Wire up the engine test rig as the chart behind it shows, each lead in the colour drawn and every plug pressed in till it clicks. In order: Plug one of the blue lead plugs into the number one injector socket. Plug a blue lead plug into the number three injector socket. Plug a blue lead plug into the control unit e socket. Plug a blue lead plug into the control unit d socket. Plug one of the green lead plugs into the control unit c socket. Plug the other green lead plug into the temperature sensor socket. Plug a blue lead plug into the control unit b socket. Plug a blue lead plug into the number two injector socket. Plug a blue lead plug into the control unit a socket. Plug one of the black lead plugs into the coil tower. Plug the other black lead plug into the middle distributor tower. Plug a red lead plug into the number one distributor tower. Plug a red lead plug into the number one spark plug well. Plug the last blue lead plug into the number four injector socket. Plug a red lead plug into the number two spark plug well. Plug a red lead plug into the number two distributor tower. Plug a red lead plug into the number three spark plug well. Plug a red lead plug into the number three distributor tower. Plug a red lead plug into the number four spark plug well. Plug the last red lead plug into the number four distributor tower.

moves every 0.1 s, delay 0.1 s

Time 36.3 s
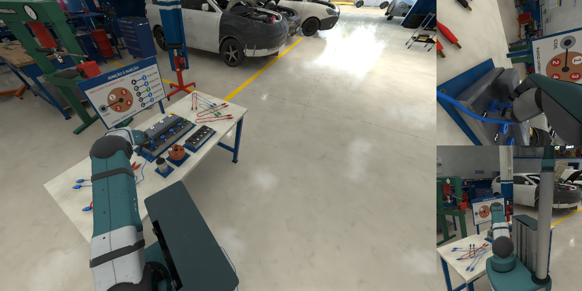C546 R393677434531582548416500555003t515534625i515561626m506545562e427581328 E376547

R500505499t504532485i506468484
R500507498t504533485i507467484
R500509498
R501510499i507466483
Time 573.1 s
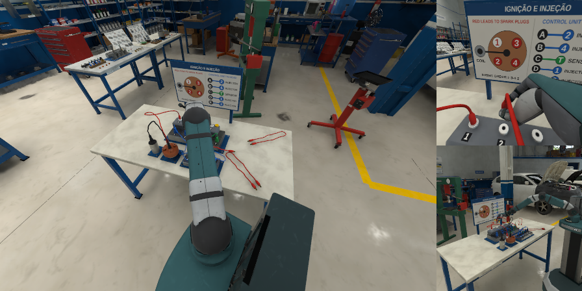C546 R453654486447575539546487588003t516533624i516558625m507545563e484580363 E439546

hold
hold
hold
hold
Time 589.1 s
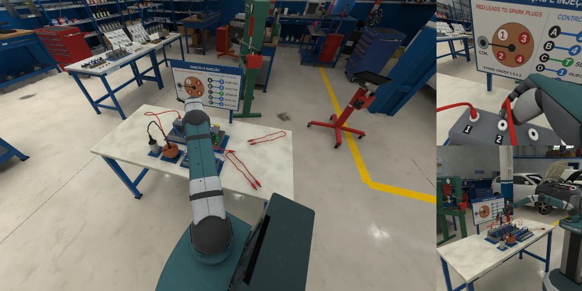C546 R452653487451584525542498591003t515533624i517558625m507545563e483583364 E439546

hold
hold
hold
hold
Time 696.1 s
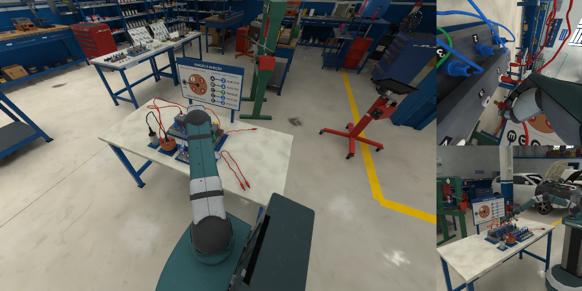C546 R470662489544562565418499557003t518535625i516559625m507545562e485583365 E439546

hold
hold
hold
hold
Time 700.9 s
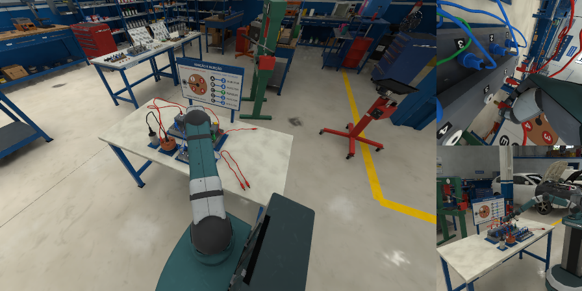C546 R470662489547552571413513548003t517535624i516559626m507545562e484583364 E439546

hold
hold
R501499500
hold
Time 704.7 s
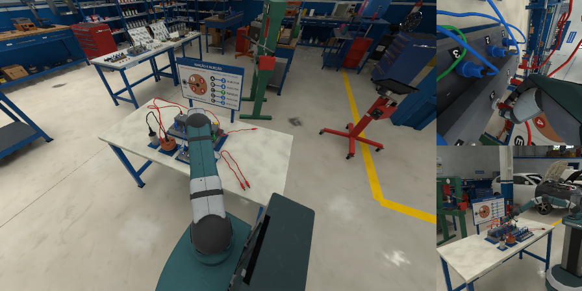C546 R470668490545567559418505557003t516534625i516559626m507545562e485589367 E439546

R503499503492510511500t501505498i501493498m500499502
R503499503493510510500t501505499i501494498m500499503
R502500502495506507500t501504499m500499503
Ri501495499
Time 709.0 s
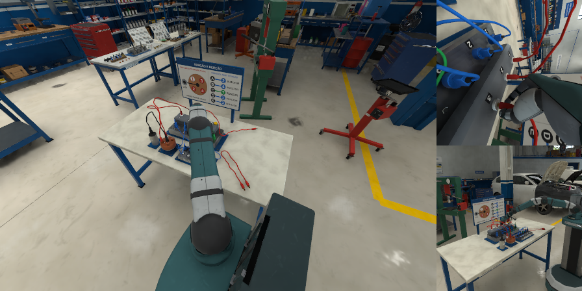C546 R471668490541580544426500568003t515534625i516561626m506543574e485593368 E439546

Rt502520492i503481492m500500498
R501501500t503531486i505472486m500500497
Rt504532485i506471485m500500497
R500500499m500500497
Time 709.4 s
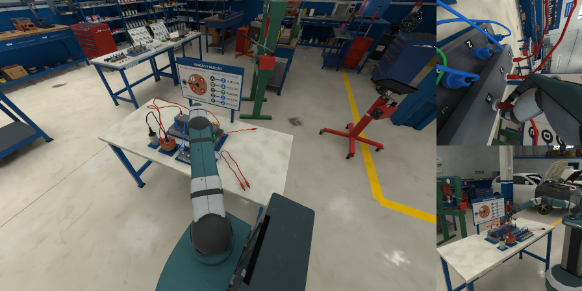C546 R471668490541580544426500568001t515536624i516559625m506543572e485593368 E439546

Ri506470485m500500497
Rm500500497
Rm500500497
hold
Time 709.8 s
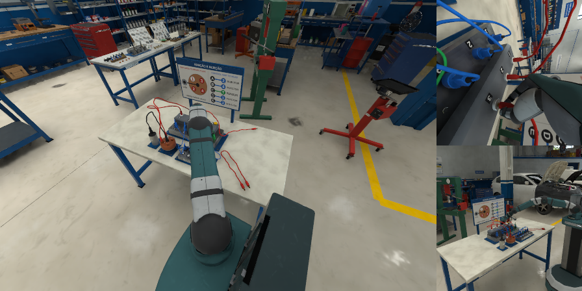C546 R471668490541580545426500568000t515536624i516559625m506544567e485593368 E439546

Rm500500497
hold
R499501499m500500497
R499502499
R499504499
R500506499t504530486m500501499
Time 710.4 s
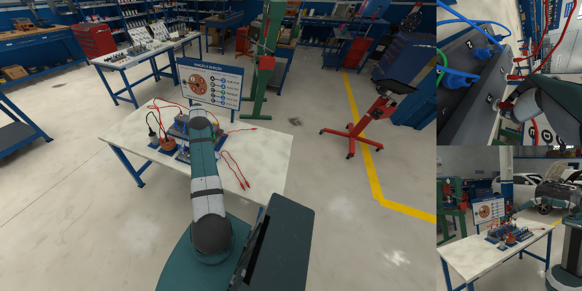C546 R470668490541580545426500568000t515536624i516559625m507544564e485593368 E439546

R500508499
R500510499
R500511498
R500512498
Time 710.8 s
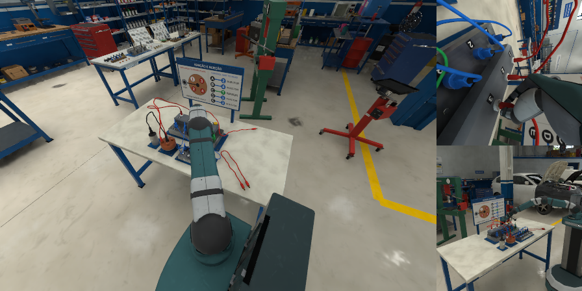C546 R470669490541579545426499568001t514536624i516559625m507545563e485593368 E439546

R500513498
R500513499
R500514498
R500515498
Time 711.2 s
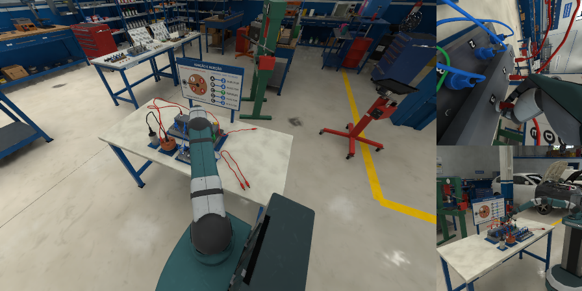C546 R470670491541579546426499568001t513536624i516559625m507545563e485594369 E439546

R500517498
hold
hold
R500514498t507528488i506471486
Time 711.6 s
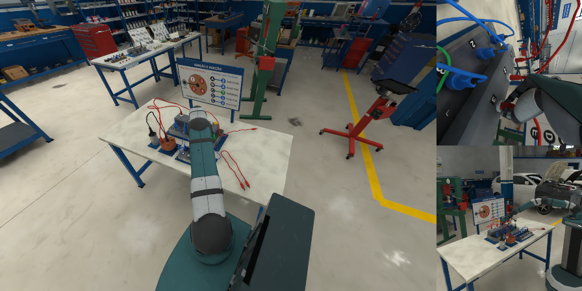C546 R470671491540579546426498568000t511537623i516560625m507545563e485594369 E439546

R500508499499500500500t503514495i502485495
R500501500500500500500t500499500i500500501
R500500500t500498500i500502500
Rt500496500i500504499
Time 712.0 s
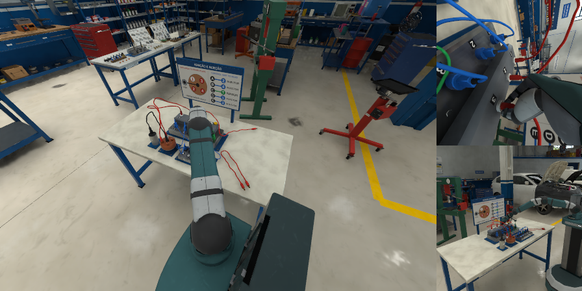C546 R470671490540579546426498568002t511536623i515561626m507545563e485593368 E439546

Rt502494500i500504499m500500502
R500499500t504494500i500504499m500497504
R499495498t503496501i499501500m500499507
R497490496t502499501m500500504
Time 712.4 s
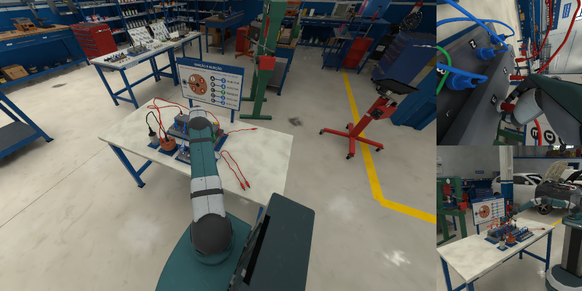C546 R470671490540579546426498568010t513529624i515566625m507543566e485592368 E439546

R496487495500499500500m500500503
R496486495i500499500m500500502
R495481492500499500500
R493473489500499500500m500500502
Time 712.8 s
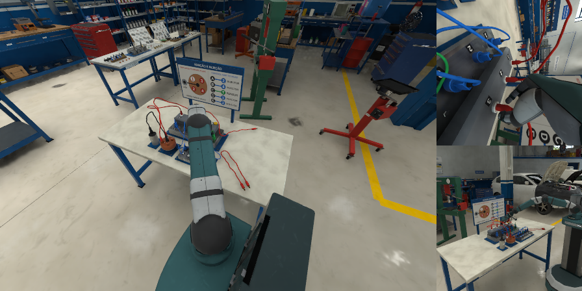C546 R469666488540579546426498567010t514529625i515566625m507543570e485588366 E439546

R492469485500498500500m500500502
R493470484m500500502
R499475481498499500500m499500502
R506479477497500500500m499501502
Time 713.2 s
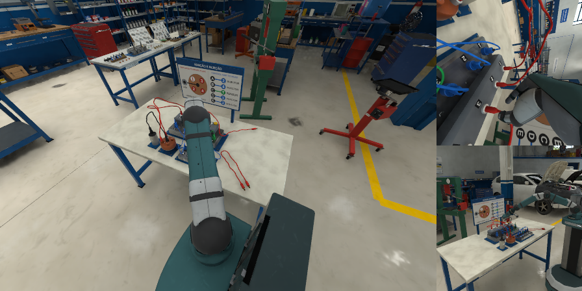C546 R466655483539579548424498565010t514529625i515565625m507543572e484577361 E439546

R512483473497501499500
R514486474497501499500m500501501
R510492483
hold
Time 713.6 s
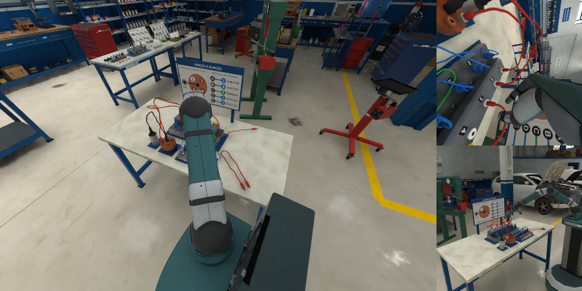C546 R470647472540580545425501566011t514529625i515565625m506543574e486564354 E439546

hold
hold
B500500499
B501500494
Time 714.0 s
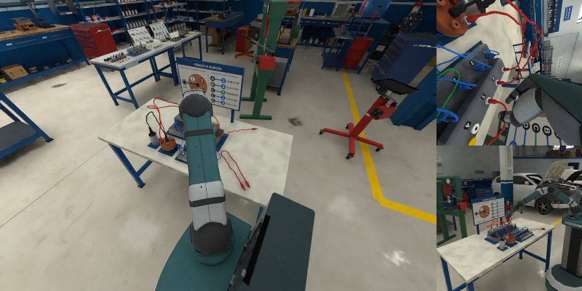C546 R471647471541580544425502566011t514529625i515565625m506543574e486563353 E439546

R500500500 B503500485
B505500473
R501500500 B507500462
B509500451
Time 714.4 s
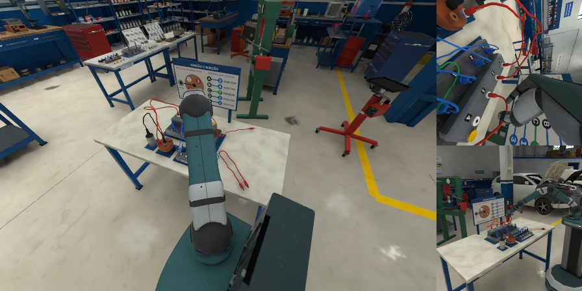C546 R471647471541580544425502566011t514529625i515565625m506543574e486563353 E439546

R501500501 B511499442
B513499434
B514499427
R501500500 B514499423
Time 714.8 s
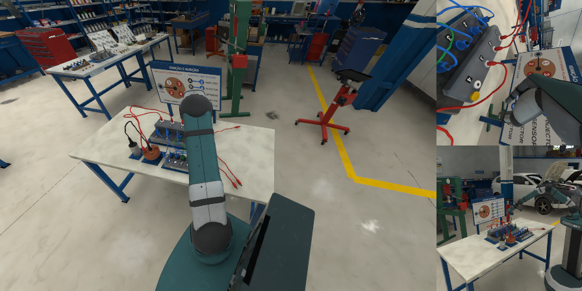C546 R471647471541580544425502566011t514529625i515565625m506543574e487563353 E439546

R501500500500501501500 B515499418
R501500500 B516499416
R500500500500500500500 B516499416
B516499417
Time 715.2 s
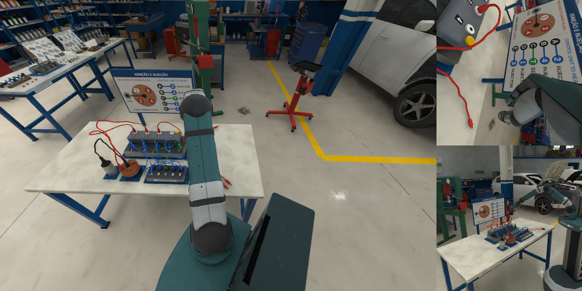C546 R471647471540580544426501567011t514529625i515565625m506543574e488563354 E439546

B515499419
B514499423
B513499431
B512499438
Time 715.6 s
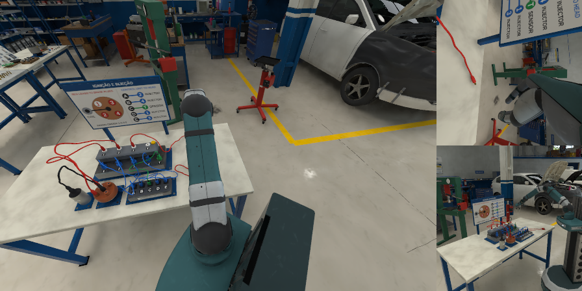C546 R471647471541580544425501567011t514529625i515565625m506543574e488563354 E439546

R499500500 B510499446
B508499456
R500500499 B506500468
B504500478
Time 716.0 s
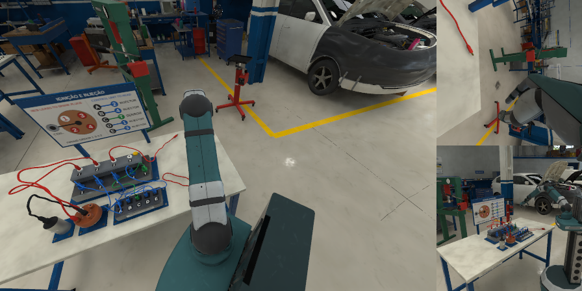C546 R471647471541580544425501567011t514529625i515565625m506543574e487563353 E439546

R499500499 B502500490
R499499500
hold
hold
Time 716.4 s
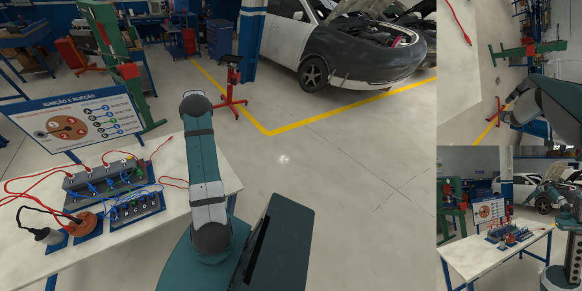C546 R471647471540580544425501567011t514529625i515565625m506543574e486563353 E439546

hold
E501500
E514501
E541503
E576505
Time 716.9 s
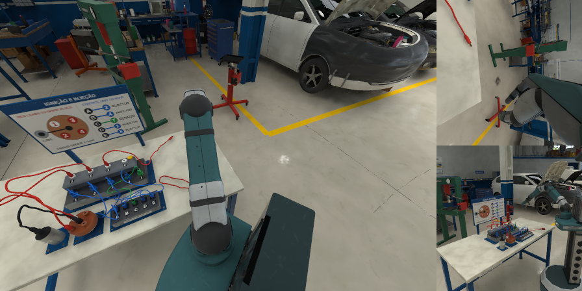C546 R476647472541580543427501568011t514529625i515565625m506543574e489563353 E441546

E606508
E622509
E619509
E598507
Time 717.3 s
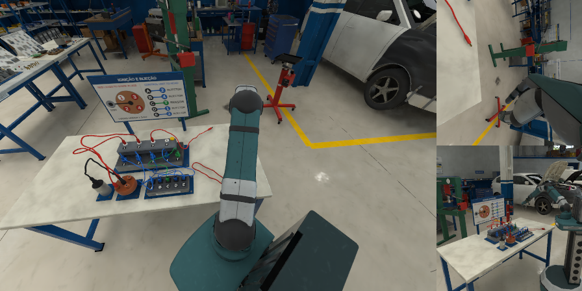C547 R559646466554580526455501589011t514529625i515565625m506543574e531562351 E461548

E562505
hold
hold
hold
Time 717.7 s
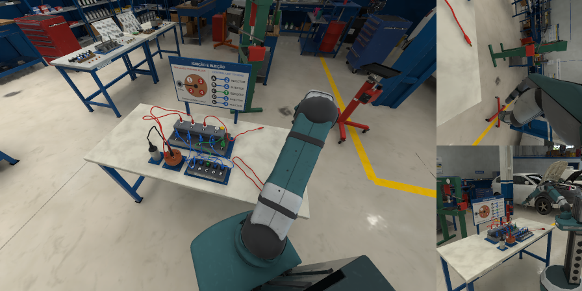C549 R632646435559580507487501599011t514529625i515565625m506543574e568562335 E480549

hold
hold
hold
R477513510500496500500t501499500i500501500
R454527521500492500500
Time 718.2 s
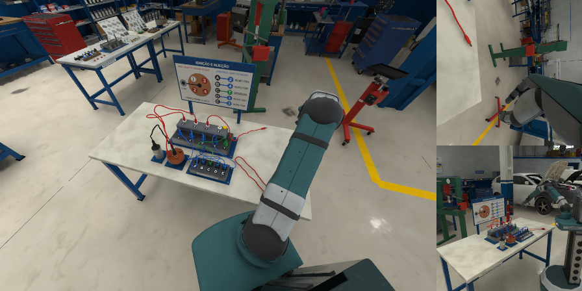C549 R635646434559580506488501599011t514529625i515565625m506543574e569562335 E481549

R441536527500490500500
R442536527501490499500t500499500
R445537528501490500500
R447540531501491500500
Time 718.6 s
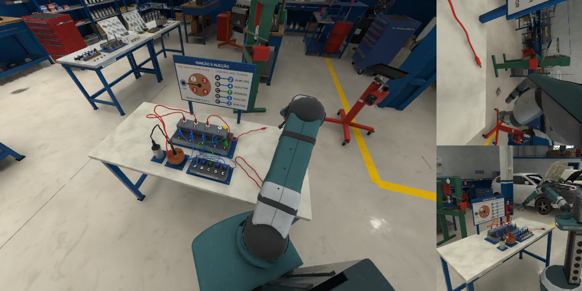C549 R612660445558580515474501597012t515528625i515566625m506544574e563566341 E481549

R450541534501491500500
R453541534501492500500
R460535529501493500500
R468529523501494500500
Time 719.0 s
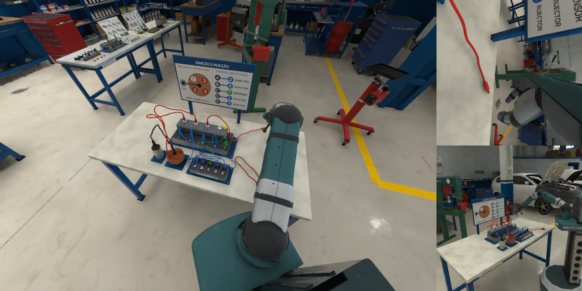C549 R591678459556580523462500592013t515527625i515566625m506544574e556582353 E481549

R475521518501496500500
R482515513501497500500
R489508507
R495503503500499500500
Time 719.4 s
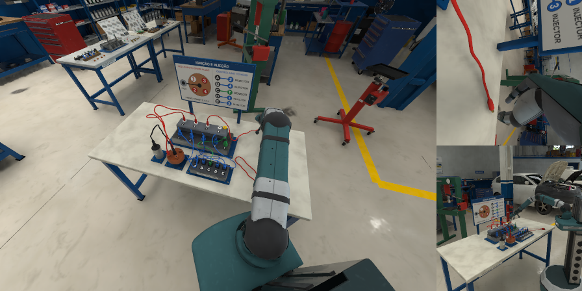C549 R584685465555580526458500591013t515527625i515566625m506544574e553589356 E481549

hold
hold
R507511509498504504500
R514521517497507507500
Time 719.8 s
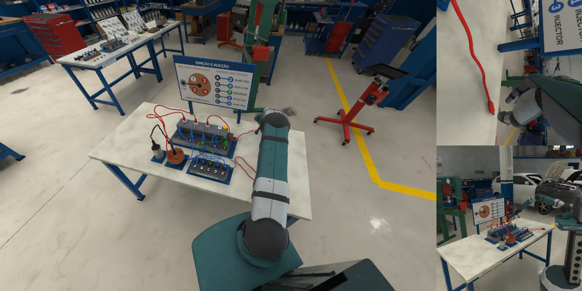C549 R584686467554581524459500591013t515527625i515566625m506544574e553593358 E481549

R515526516497507507500
R510522509499505504500
R504516503500502502500
R502514501
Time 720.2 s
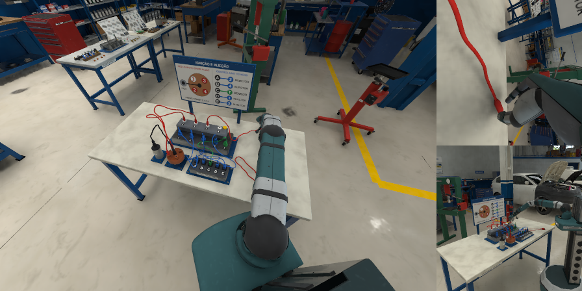C549 R588695471549585518466500594013t515527625i515566625m506544574e555607359 E481549

R501512501
R501509501
hold
R500502500500500500500
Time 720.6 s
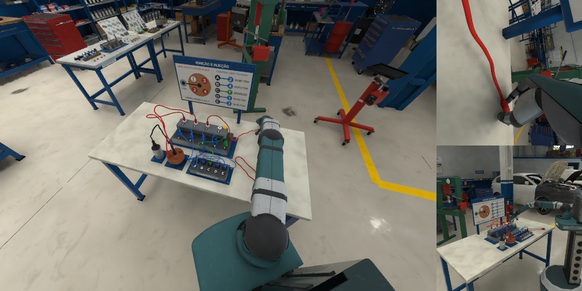C549 R589699471549585518466500594013t515527625i515566625m506544574e556613360 E481549

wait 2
Rt500506500i500496500
hold
Rt501506500i501495500
Rt501505500i501494500
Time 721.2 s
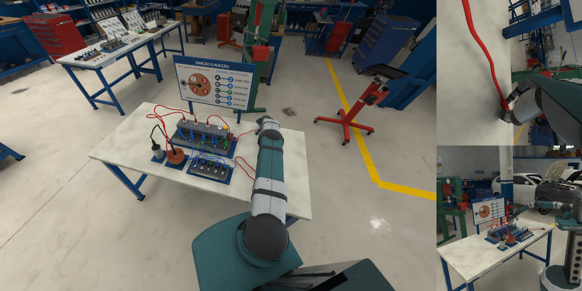C549 R589699471550585518466500594007t514532625i515564626m506544574e556613360 E481549

Rt501505500i501494500
Rt501505500i501493500
Rt501503499i501494498
Rt501509497i502489496m500500498
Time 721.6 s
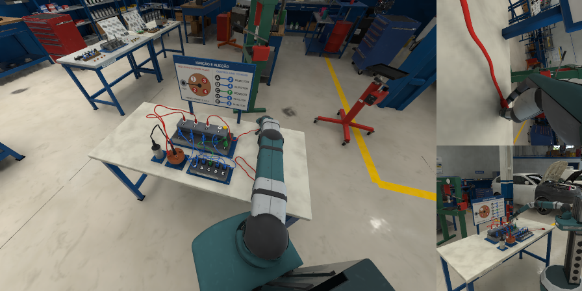C549 R589699471550585518466500594003t515535625i515562627m506544574e555613360 E481549

Rt502514494i503484493m500500497
Rt502516494i503484494m500500497
Rt502516494i503484494m500500497
Rm500500497
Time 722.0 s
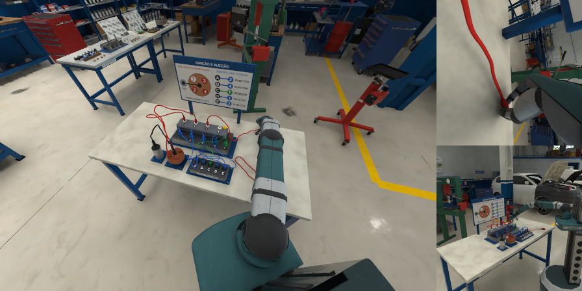C549 R589699471550585518466500594001t515536624i516560625m506544571e555613360 E481549

R500502499m500500497
hold
Rm500500497
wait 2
Rm500500497
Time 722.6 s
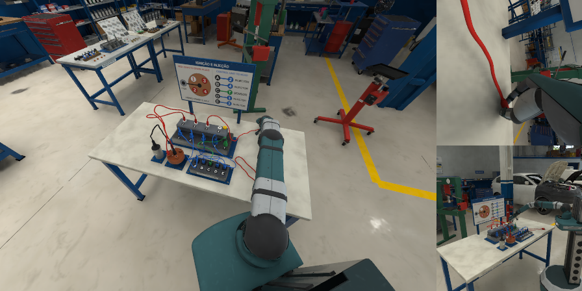C549 R589699471550585518466500594001t515536624i517560625m506544566e556613360 E481549

hold
hold
Rt501511496i501487496m500501498
R500504499t501509497i500490497
Rt501507498i500492498
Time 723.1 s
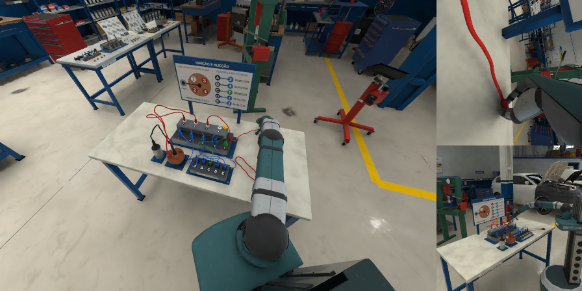C549 R589699471550585518466500594002t515535624i516560625m506545563e556613360 E481549

Rt501506499i501494499m500500501
Rt501505499i501495499m500500502
Rt501505499i500496499m500499503
Rt501507498m500499504
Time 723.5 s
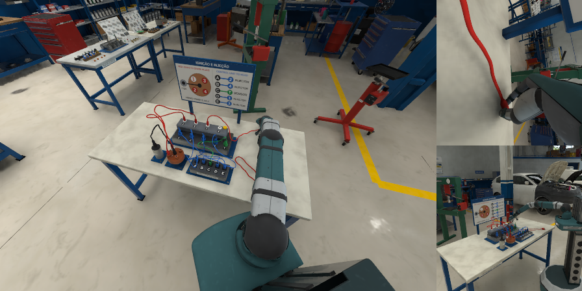C549 R589699471550585518466500594003t515534625i516560626m506545564e556613360 E481549

Rt502512496i502490497
Rt503518494i503484495m500500501
R500502500t503518494i503483494m500501498
R500500499t502518494
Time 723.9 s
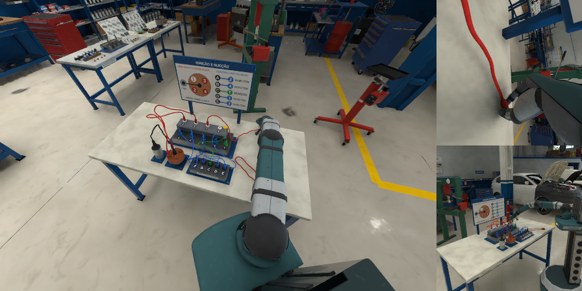C549 R589699471550585518466500594002t515535624i516560626m506544567e556613360 E481549

R500497499m500501497
R500492499
R501483500t501512496i502488496
R501477500t501508498i501492498m500500499
